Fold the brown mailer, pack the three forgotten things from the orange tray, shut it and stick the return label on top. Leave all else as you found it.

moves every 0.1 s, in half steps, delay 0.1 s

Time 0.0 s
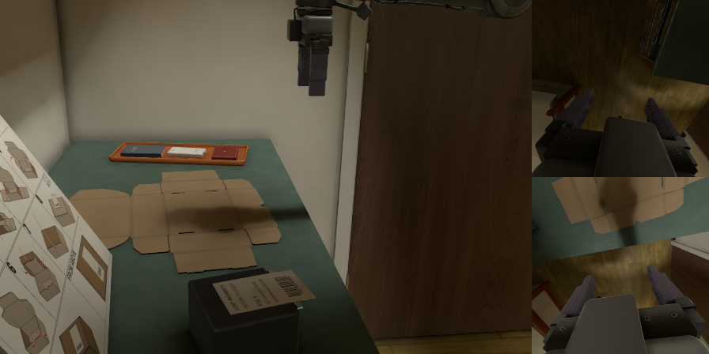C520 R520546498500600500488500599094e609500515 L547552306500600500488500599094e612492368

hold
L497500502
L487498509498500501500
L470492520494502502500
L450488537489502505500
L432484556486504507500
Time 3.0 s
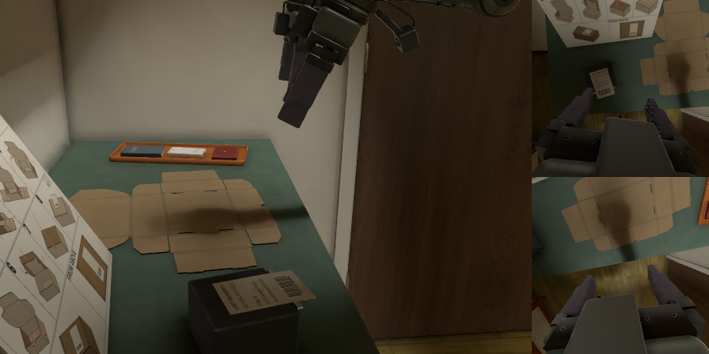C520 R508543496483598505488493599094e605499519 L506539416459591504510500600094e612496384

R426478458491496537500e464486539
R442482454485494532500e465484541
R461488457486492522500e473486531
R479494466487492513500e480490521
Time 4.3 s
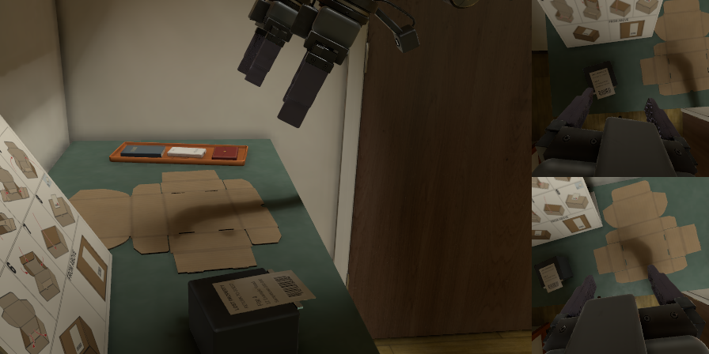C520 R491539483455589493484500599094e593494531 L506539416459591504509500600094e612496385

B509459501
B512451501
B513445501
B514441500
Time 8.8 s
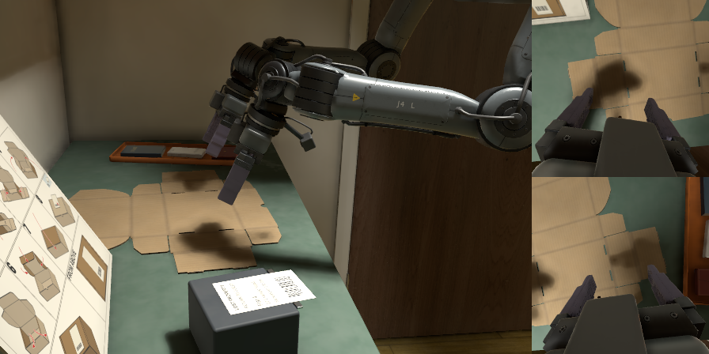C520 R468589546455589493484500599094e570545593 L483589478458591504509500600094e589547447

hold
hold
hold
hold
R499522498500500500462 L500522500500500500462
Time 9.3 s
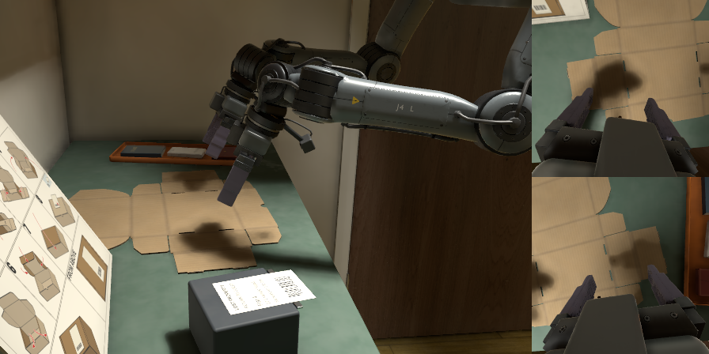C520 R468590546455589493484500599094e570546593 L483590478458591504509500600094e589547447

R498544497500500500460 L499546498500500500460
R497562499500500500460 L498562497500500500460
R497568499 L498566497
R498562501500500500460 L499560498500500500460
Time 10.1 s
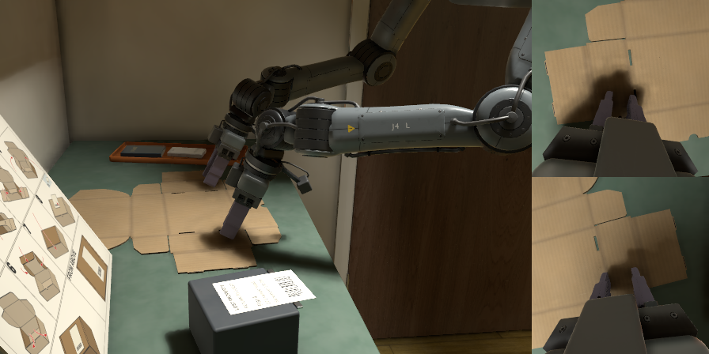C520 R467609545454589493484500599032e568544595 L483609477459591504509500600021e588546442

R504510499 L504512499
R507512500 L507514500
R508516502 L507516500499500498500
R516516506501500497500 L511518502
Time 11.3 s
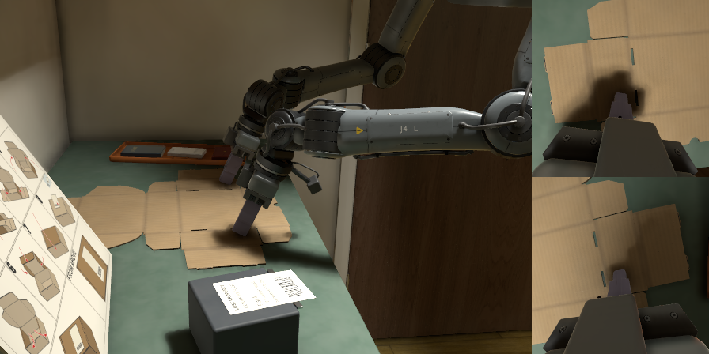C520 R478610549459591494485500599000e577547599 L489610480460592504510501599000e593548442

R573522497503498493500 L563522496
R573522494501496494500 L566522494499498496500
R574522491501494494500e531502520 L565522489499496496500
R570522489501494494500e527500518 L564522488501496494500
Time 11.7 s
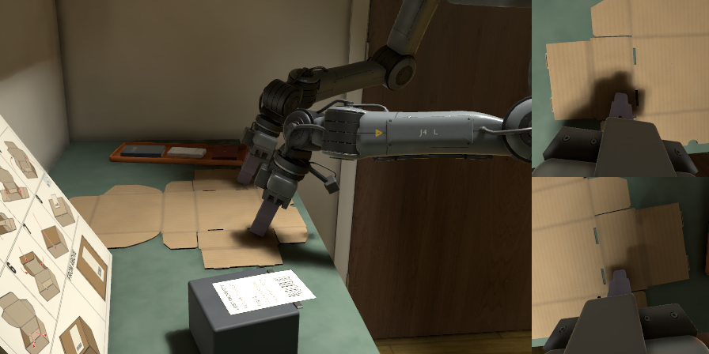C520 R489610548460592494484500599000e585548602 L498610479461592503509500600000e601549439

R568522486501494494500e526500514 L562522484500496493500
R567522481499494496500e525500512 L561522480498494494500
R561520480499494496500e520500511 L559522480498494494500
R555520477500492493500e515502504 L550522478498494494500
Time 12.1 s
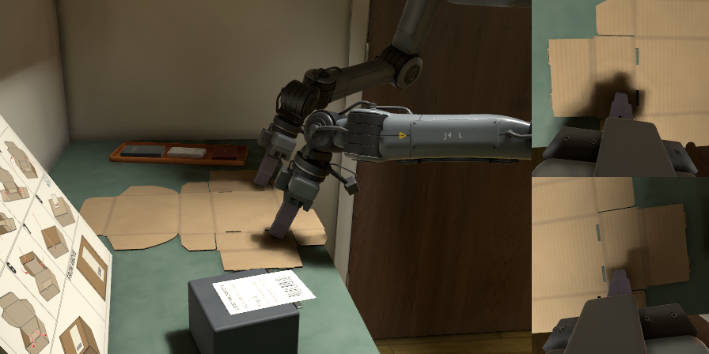C520 R499610546461592493481499598000e590548607 L506610477460592503505499600000e609549435

R548520477500492493500e512502499 L545522477498494494500e522496483
R545520477499494496500 L544522475498494494500
R539520479499494496500 L539520479
R530514484 L530514484
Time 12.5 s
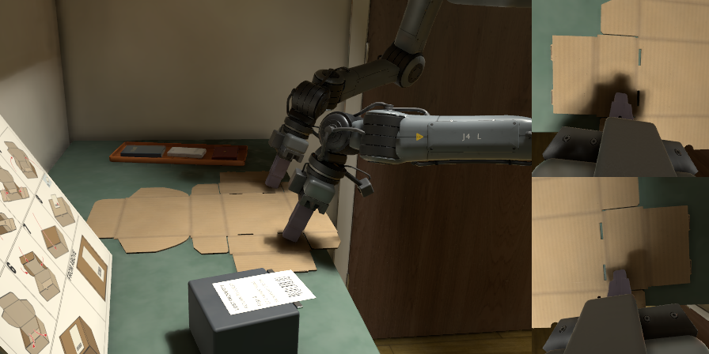C520 R505610543462592491477499597000e591547609 L512610474460592501501499600000e614548432

R522502490 L521504488
R511476495 L507480496
R501448494500502500500 L487456509499500498530
R518438483499504506500 L456452532499496496500
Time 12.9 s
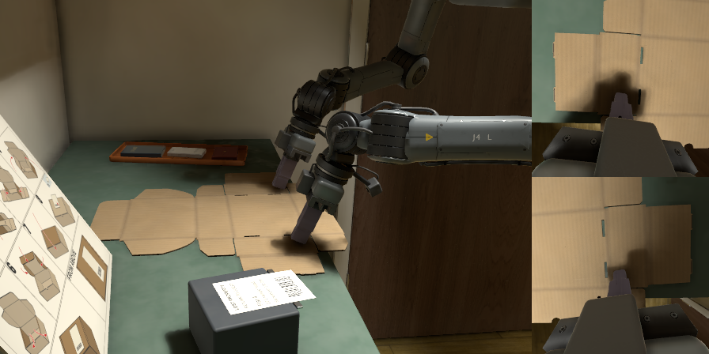C520 R509609541464593491475500597000e593548607 L515609472463593500500500600000e616549433

R551446468497504509500 L440464550500492490540
R569456463498502511500 L436474563501488487540
R564464466497502509500 L436478565499488488540
R535482481499502506500 L437478557499488491540
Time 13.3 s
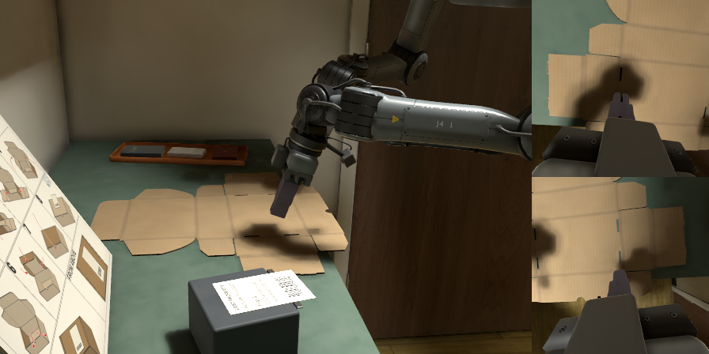C520 R518596535458590490477500597000e591545615 L504600482468595499495499600009e603551446

R512496492 L448482548499490491540
L473490528501496494540
L492498510502500499538
hold
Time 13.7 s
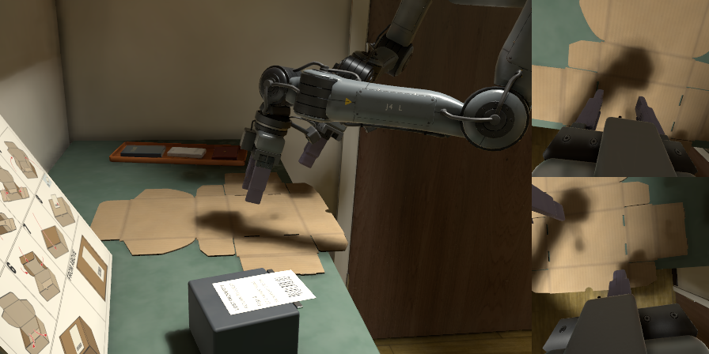C520 R522593533455589490478499598000e586542619 L493596492474597497488500599066e589548456

hold
hold
L500500500
R510508493498500501500 L499512498
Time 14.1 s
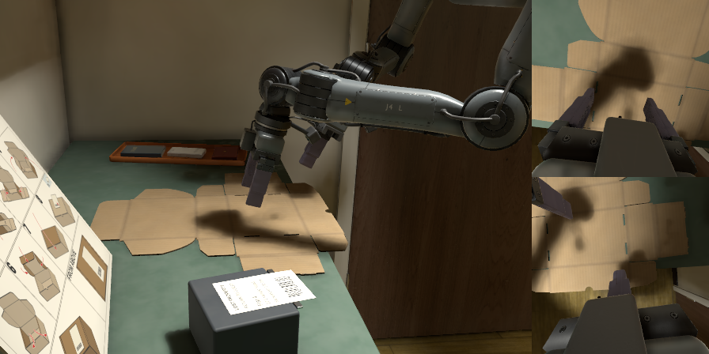C520 R522594532455589490478500598000e586542619 L493597492474597497488500599090e589548456

R528522484497498507500 L496534498500498500500
R541532482497498509500e411460522 L496546498
R545536484498500511500e418470497 L496546501
R551540480498500508500e431484470 L499546498
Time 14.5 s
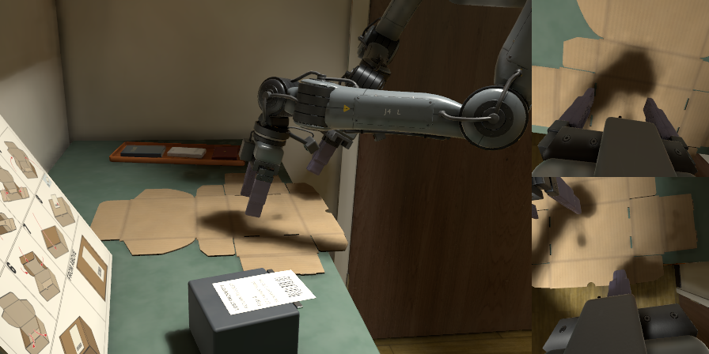C520 R527598530452587489477500597000e574536623 L492603492474597497487500599090e588547455

R551544480498500508500e439494452 L502536496
R549550479498500511500e451504439 L500522500
R534558486498500508500e483514451 L501514502
R513566494e519522478 L504512499
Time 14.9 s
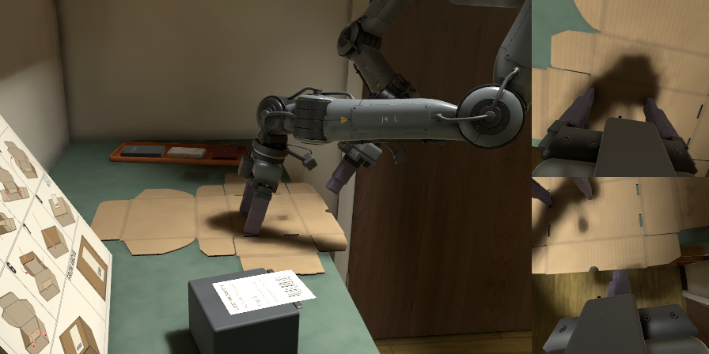C520 R538607525445583487477500597000e561535613 L492610492474597497487500599090e586547454

R494566499e533522495 L507516500
R479556497 L510522500
R472526497 L513524501
R476486500
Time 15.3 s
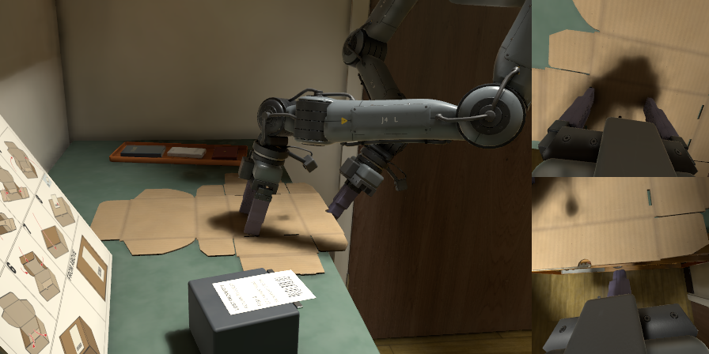C520 R537621524444582487477500597000e566539609 L492611492474596497487500599090e587547453

R486458500
R498448501
R498446501
R493444500 L513526501
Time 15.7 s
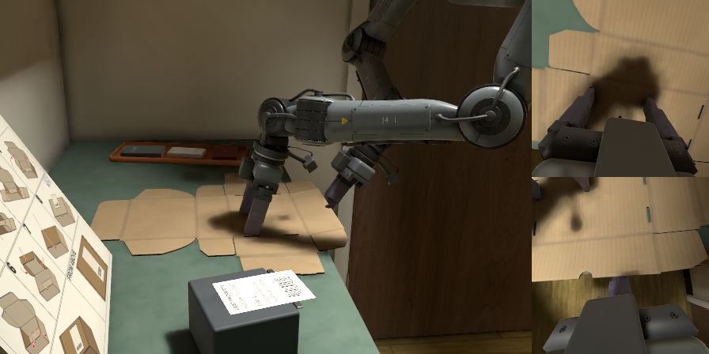C520 R533614523444582487477500597000e564537612 L492611492473596497487500599090e587547453

R482446498501500497500
R472454495501500494500
R463462496501500494500
R457468493503500493500
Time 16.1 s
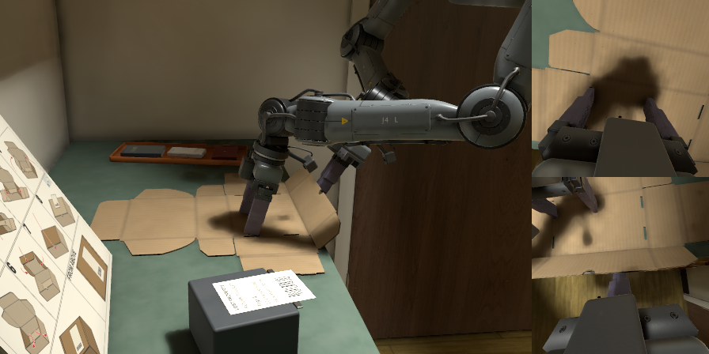C520 R529604523446584488477500597000e565536615 L492611492473596497487500599090e587547453

R451480492502500492500
R448490494502500492500
R447502497503500491500
R449512496502500489500
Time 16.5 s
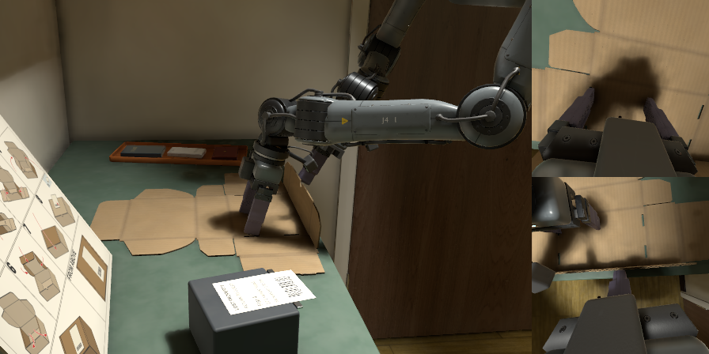C520 R519599521452587489477500597000e577543612 L492611492473596497487500599090e587547453

R460520498500500490500e519520453
R471526500502500492500e504510466
R479530502e499506474
R492532503502502496500e499504484
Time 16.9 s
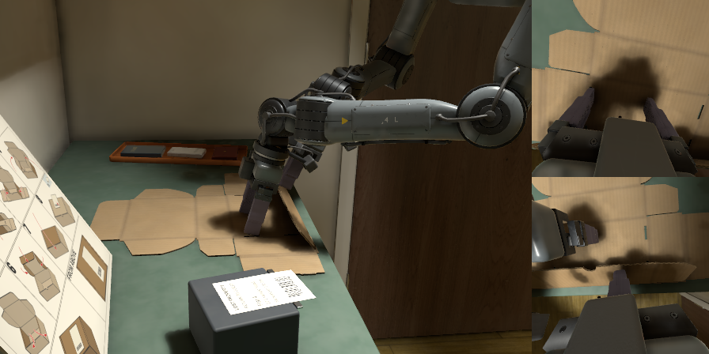C520 R510603520459591490477500597000e583548601 L492611492473596497487500599090e587547453

R498528504e497502492
R503526505
R503524505
hold
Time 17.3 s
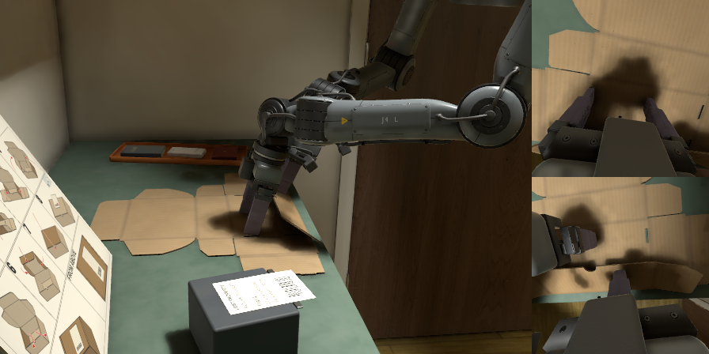C520 R508605520459591490477501597000e582548600 L492611492473596497487500599090e587547453

hold
hold
hold
hold
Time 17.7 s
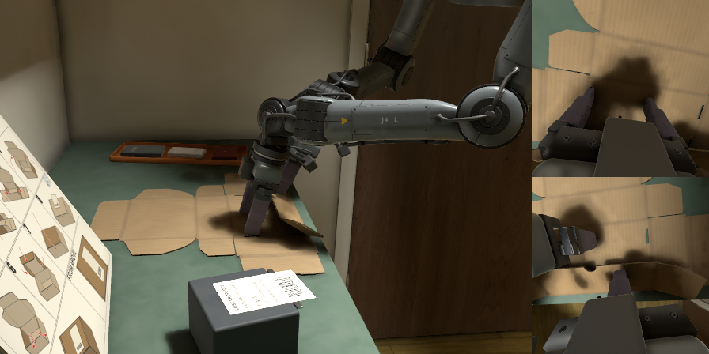C520 R507605520459591490477500597000e582548600 L492611492473596497487500599090e587547453

hold
hold
hold
R527492508501500504500
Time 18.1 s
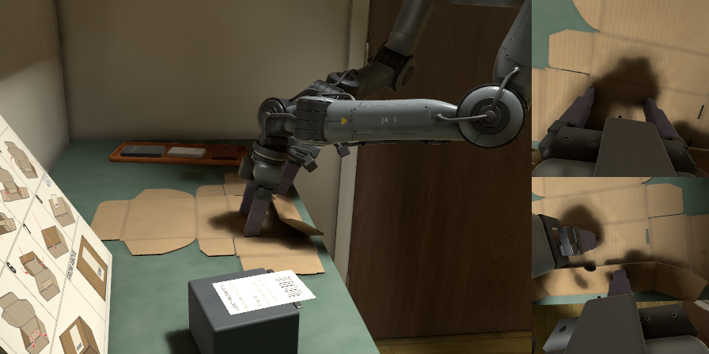C520 R507605520459591490477501597000e582548600 L492611492473596497487500599090e587547453

R546472510500500510500
R567474513498498508500
R579484516499500506500
R576498540500504500500
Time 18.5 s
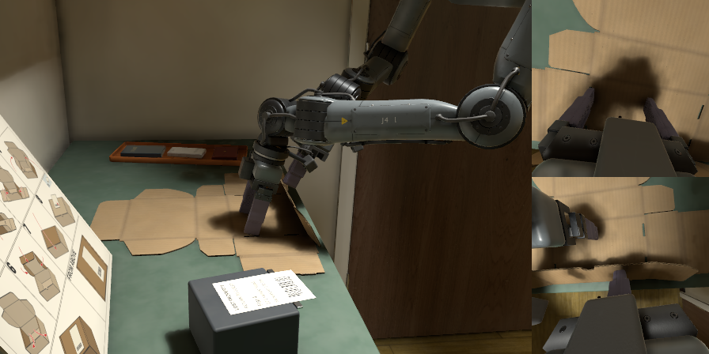C520 R515601521453588489477500597000e579545609 L492611492473596497487500599090e587547453

R558508564502506492500
R537518576502506484500e588504537
R519522581499508481500e623518511
R500526578498510479500e631526472
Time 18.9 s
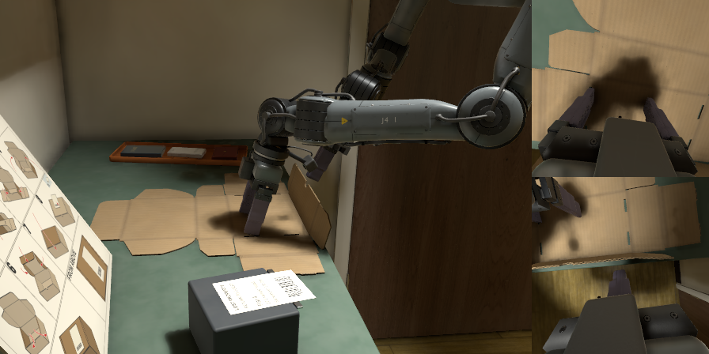C520 R527601533457590491480501598000e587541621 L492611492473596497487500599090e587547453

R490532570496508481500e613530435
R475528556499506484500e575530418
R463516535501504487500e521528418
R450504512500502490500e484524424
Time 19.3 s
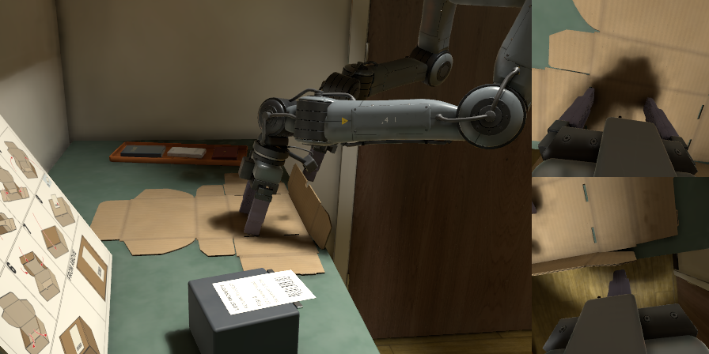C520 R524607548470595491486505599000e611548609 L492611492473596497487500599090e587547453

R445500504502500492500e464520430
R447500497502500492500e456514438
R451500488503500493500e450508452
R454500478501500494500e446504459
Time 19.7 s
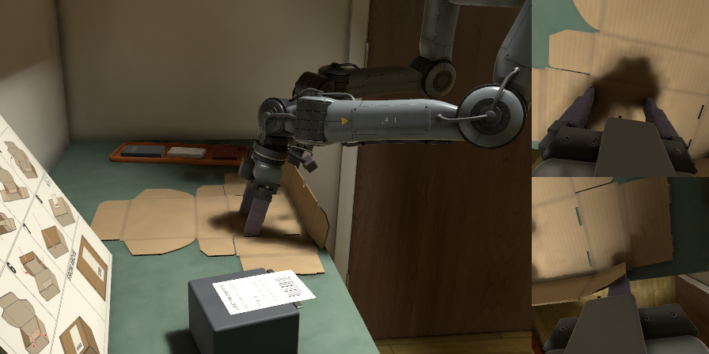C520 R513608549477597491487506599000e605552592 L492611492473596497487500599090e587547453

R458500470501500494500
R465500463503500493500
R477500452502500492500
R491502448500500493500
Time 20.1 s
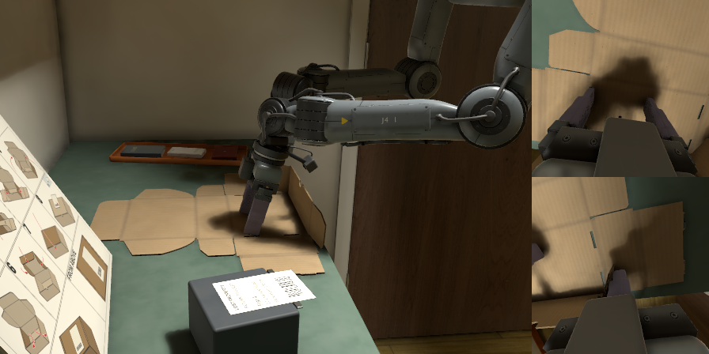C520 R503608542481598493487505599000e593552584 L492611492473596497487500599090e587547453

R505506446502500492500
R517508450502500489500
R527508455502500484500
R534508465502498482500
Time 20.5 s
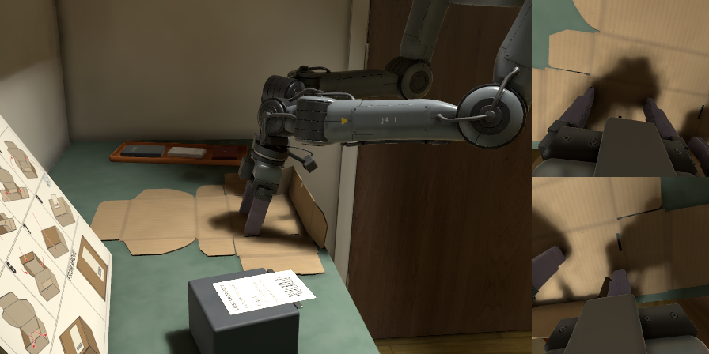C520 R502609530488599494487505599000e586551577 L492611492473596497487500599090e587547453

R535506474502498484500
R529504483502500489500
hold
hold
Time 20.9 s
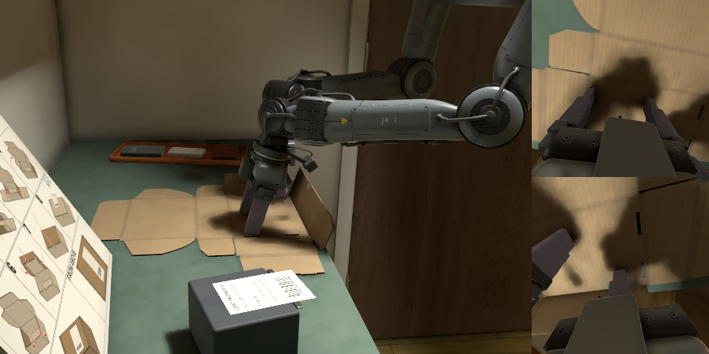C520 R509610524500600495487505599000e586551570 L492611492473596497487500599090e587547453

hold
hold
hold
R507502503
R509504503
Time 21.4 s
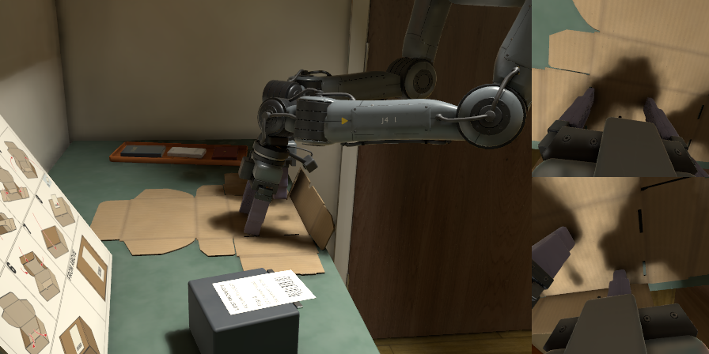C520 R509610523500600495487505599000e586550569 L492611492473596497487500599090e587547453

hold
hold
R502500506500500500500
R485496520498500511500
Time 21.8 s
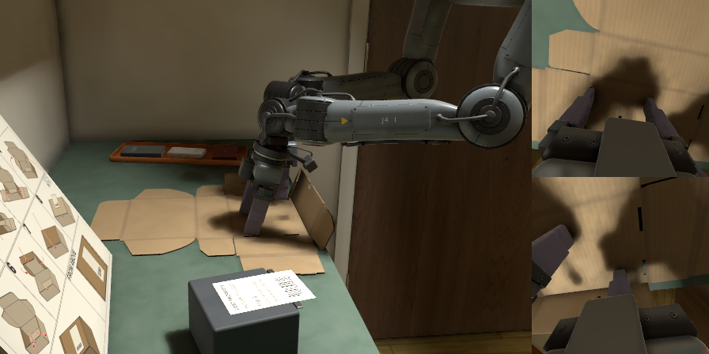C520 R509610523500600495487505599000e587551570 L492611492473596497487500599090e587547453

R468492534497502521500
R464492554498502518500
R463494566498500511500
R453498570500500507500
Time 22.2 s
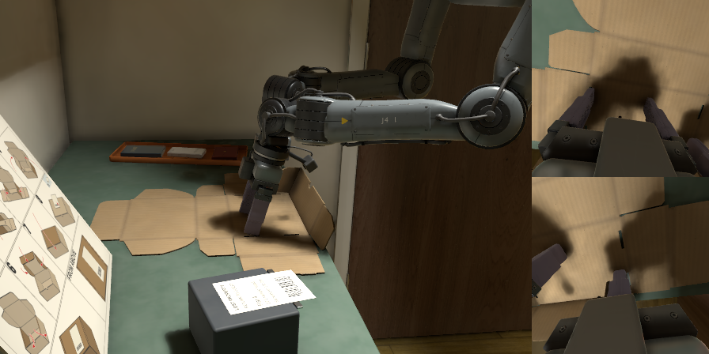C520 R502608532488599493488505599000e587551577 L492611492473596497487500599090e587547453

R441500567502500506500
R429500556502500503500
R422498541504500502500
R418498536506500501500
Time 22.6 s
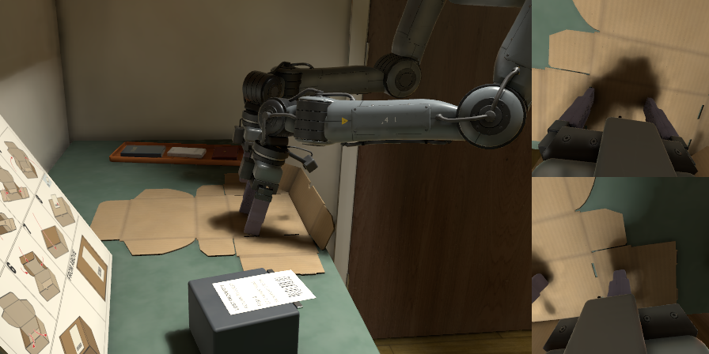C520 R487608545484599494487504599000e580550580 L492611492473596497487500599090e587547453

R420500535506500501500
R439510527504500502500
R461520514
R486522505501500502500
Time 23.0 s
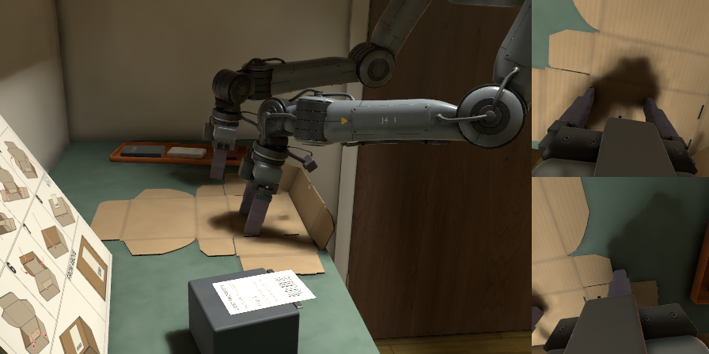C520 R471609551483599497487500599000e564544581 L492611492473596497487500599090e587547453

R499514498
R504508492
R507504488
R507504486
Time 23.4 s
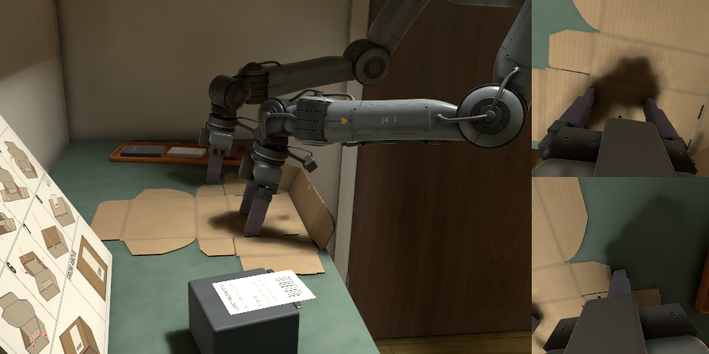C520 R469612550482598498487500599000e561542582 L492611492473596497487500599090e587547453

R507502486
R505490487
R507476486
R508466483
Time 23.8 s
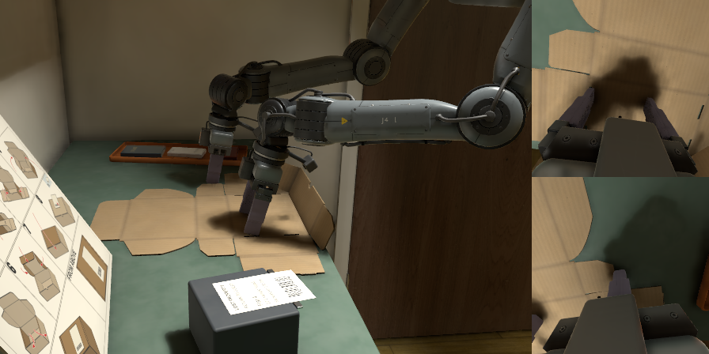C520 R469610549482598499487499599000e561542581 L492611492473596497487500599090e587547453

R507464478
R509462470
R511462459
R511474449
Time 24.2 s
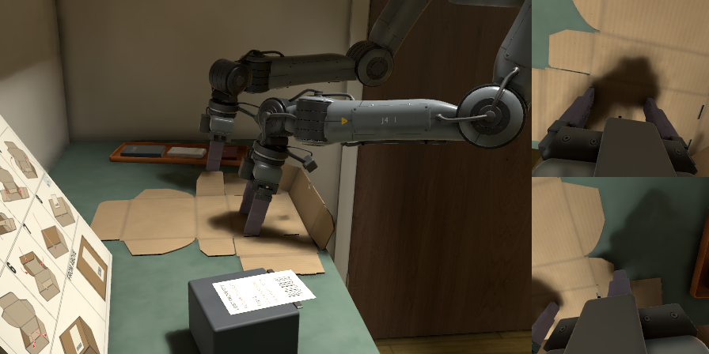C520 R470601545482598499487499599000e563543578 L492611492473596497487500599090e587547453

R513490441
R513506438
R511512444
R511522449
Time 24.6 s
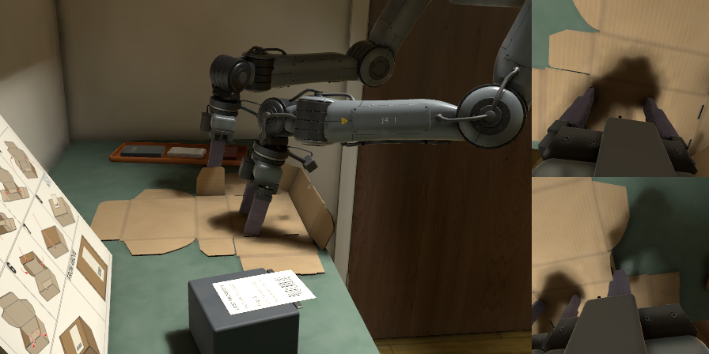C520 R472599532483598498487500599000e562542573 L492611492473596497487500599090e587547453

R511528452
R510534464
R508536476
R507536486
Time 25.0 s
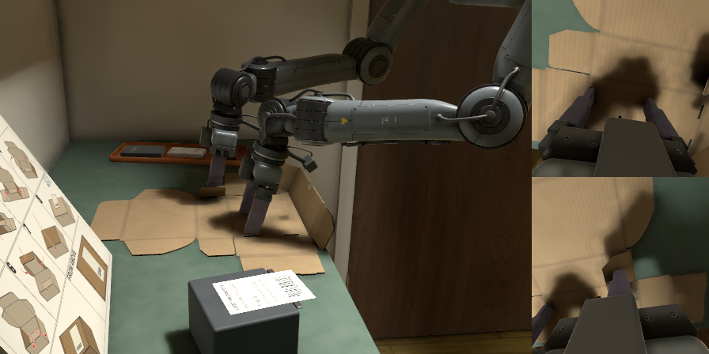C520 R473605523482598498487500599000e559541570 L492611492473596497487500599090e587547453

R506530491
R505518497
hold
hold
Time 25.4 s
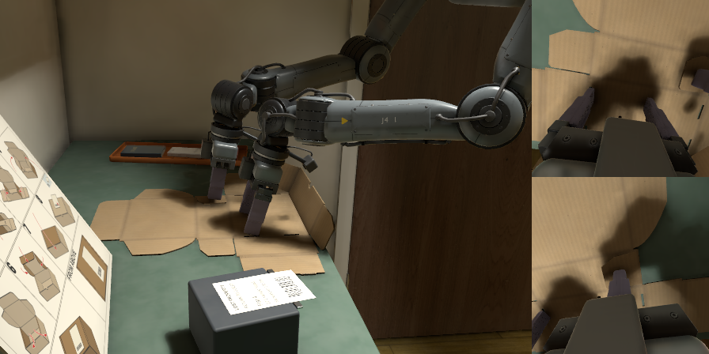C520 R473610521482598498487500599000e558540569 L492611492473596497487500599090e587547453

R503480512
R501456526
R497450546
R497456560
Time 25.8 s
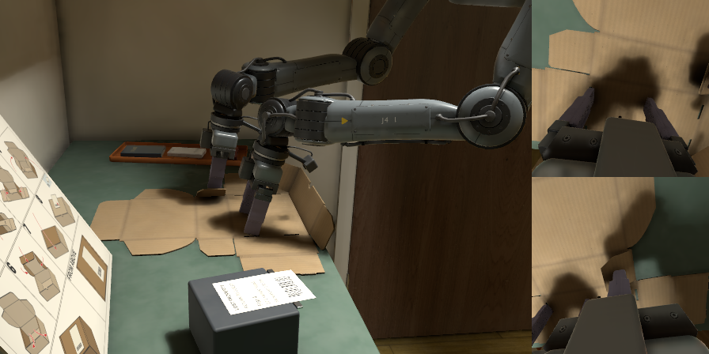C520 R473603525482598498487500599000e559541570 L492611492473596497487500599090e587547453

R496472575
R495488588
R505506593e515510533
R519518591
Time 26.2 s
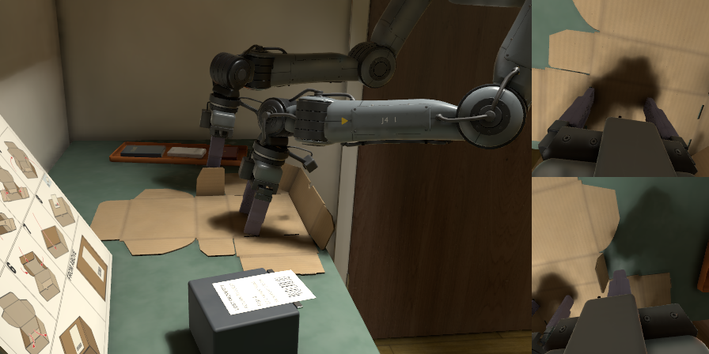C520 R471598542482598497487500599000e563543575 L492611492473596497487500599090e587547453

R527526590
R531530588
R532530587
R533530584
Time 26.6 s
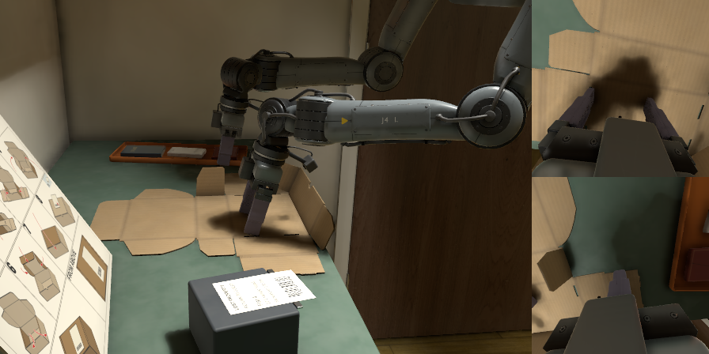C520 R476603561482598497487500599000e570546582 L492611492473596497487500599090e587547453

R528534566
R518534541
R511528517
R507518500
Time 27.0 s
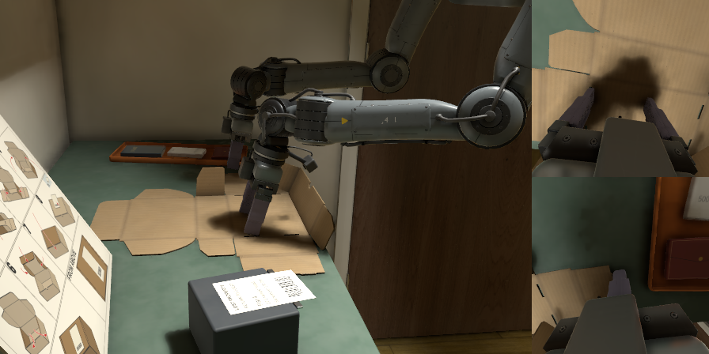C520 R480610573482598498487500599000e576548588 L492611492473596497487500599090e587547453

R506510491
R505506489
R505502487
R506500484
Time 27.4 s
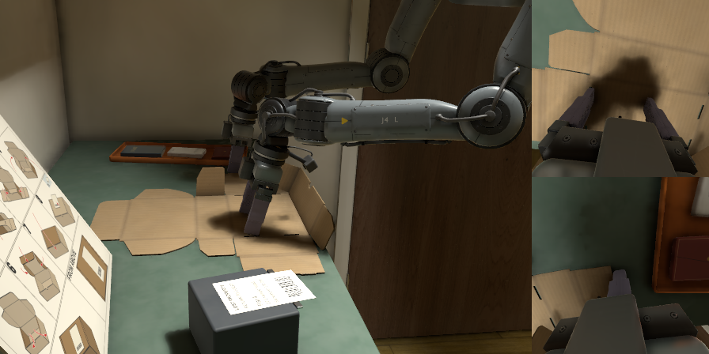C520 R481612571482598498487500599000e576548589 L492611492473596497487500599090e587547453

R506490484
R508478483
R507470478
R508468476
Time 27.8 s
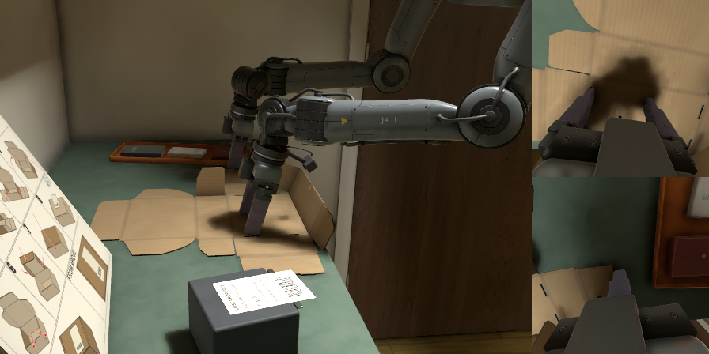C520 R481608570482598499488499599000e577548588 L492611492473596497487500599090e587547453

R509466467494500499500
R510468457489500498500
R510478450483500500500
R512492446479500502500
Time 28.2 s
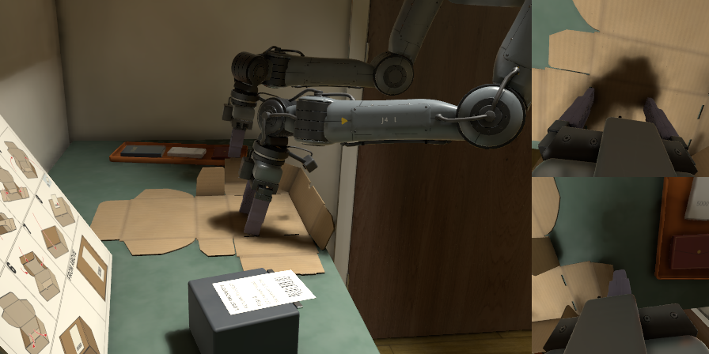C520 R481599566483598495488502599000e577549581 L492611492474596497487500599090e587547453

R512508446478500503500
R509516460479500502500
R509528477
R507538488496500501500
